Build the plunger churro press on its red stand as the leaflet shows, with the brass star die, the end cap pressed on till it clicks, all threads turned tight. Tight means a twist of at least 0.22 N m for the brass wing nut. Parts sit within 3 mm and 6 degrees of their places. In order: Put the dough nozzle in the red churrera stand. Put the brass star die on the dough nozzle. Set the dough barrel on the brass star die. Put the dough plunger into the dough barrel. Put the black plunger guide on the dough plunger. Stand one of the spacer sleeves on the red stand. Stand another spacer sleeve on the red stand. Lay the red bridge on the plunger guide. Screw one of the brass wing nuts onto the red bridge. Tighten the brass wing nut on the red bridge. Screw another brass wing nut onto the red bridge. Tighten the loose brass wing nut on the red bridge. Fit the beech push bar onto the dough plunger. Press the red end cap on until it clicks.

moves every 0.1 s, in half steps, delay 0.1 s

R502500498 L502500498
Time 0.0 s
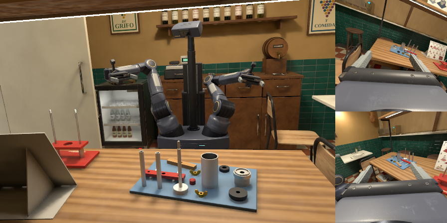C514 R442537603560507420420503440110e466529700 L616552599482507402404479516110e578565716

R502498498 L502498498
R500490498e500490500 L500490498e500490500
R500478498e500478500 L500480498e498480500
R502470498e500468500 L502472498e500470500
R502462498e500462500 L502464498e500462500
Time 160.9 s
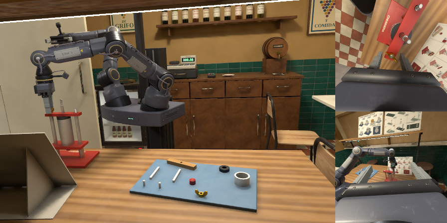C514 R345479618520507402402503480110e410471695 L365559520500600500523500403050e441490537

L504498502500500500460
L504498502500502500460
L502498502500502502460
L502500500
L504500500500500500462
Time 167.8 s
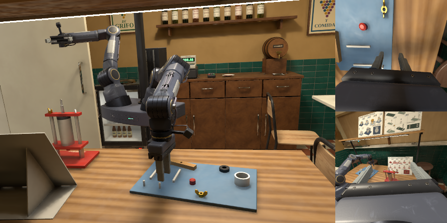C514 R346478618520507402402503480110e410471695 L491598433500600500461500408042e507518507

hold
hold
L498496502
L496496502
hold
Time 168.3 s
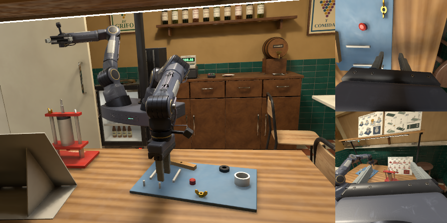C514 R346478618520507402402503480110e410471695 L491598433500600500461500408042e507518507

hold
hold
B498504500
B493514500
B486528500
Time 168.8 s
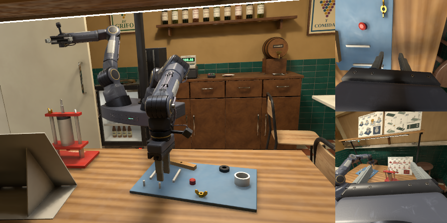C514 R346479618520507402402503480110e412471695 L491598433500600500461500408042e509518507

L508500499 B481540500
B478546500
B478546500
B482538500
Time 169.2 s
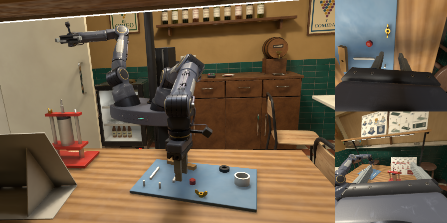C514 R366478615520507402402503480110e433471692 L511598430500600500461500408042e529518504

B488525501
B495510501
hold
hold
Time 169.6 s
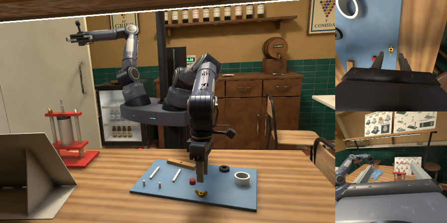C514 R376478614520507402402503480110e439470691 L521598429500600500461500408042e537518503

hold
hold
hold
hold
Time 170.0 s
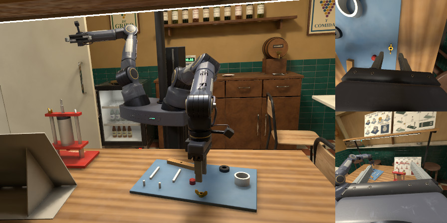C514 R376478613520507402402503480110e439471691 L521598429500600500461500408042e537518503

hold
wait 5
L500510504
L500524506
L500542506
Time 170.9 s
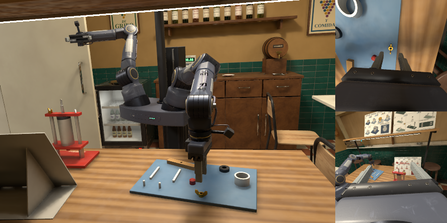C514 R375478614520507402402503480110e439471691 L520600429500600500461500408042e537519502

L500552504
L500552502
L500540500
L500530502
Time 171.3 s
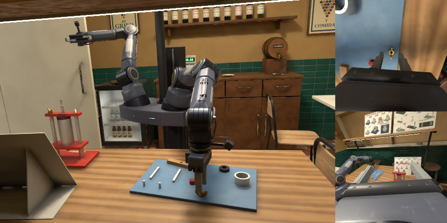C514 R376478613520507402402503480110e439471691 L520610429500600500461500408042e536525501

L500520504
L502508502
hold
L500498502
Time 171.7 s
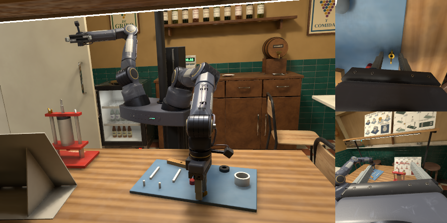C514 R376478614520507402402503480110e439471691 L520614429500600500462500408042e536527501

L498498502500500500460
L500498502500500500460
L500498502500500500460
L500498502500500500463
